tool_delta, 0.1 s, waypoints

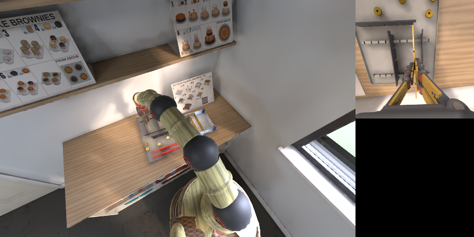R -257 936 614, 0 100 1, -92 0 -38, 2. Base. Camera 1865, 0 83 56, 100 -1 0

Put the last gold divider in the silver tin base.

R501496474500500501498 B500500500
